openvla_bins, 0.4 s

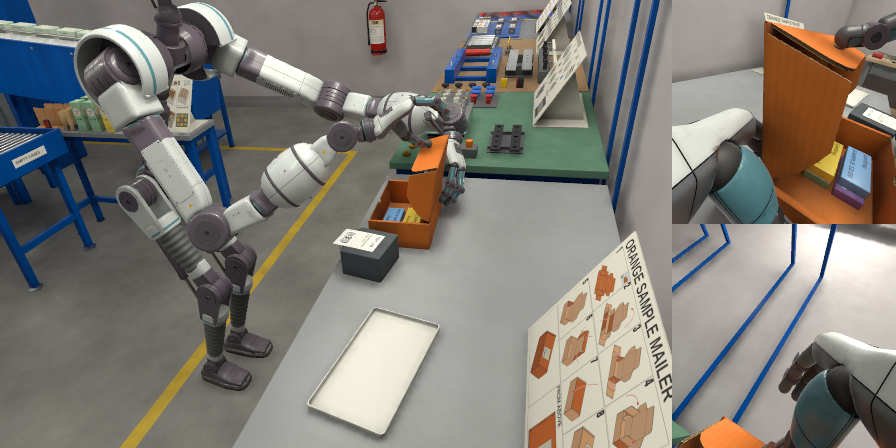R 267 -260 1322, 91 34 22, 40 -79 -46, 66, tips 24 8 153, 30 94 154, 6 95 154. L 293 -101 1492, -52 84 16, -45 -42 79, 99, tips 21 2 154, 30 -119 154, 6 -118 155. Base. Camera 1565, -10 -85 -51

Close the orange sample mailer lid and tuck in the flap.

129 129 129 128 127 130 131 126 136 128 128 128 128 128 128 128 128 128 128 128 128 128 210 128 128 128 128 128 128 128 128 128 128 128 128
